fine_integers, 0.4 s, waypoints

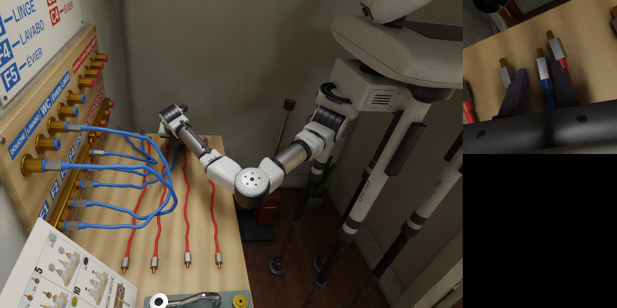R 719 -221 24, -10 -57 -82, -98 19 -1, 29. Camera 737 754 709, -19 -78 -60, -98 15 12
71861,-22145,2441,16645,-20262,5350,2936

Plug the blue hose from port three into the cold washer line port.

71743,-22669,1541,16733,-20186,5343,37
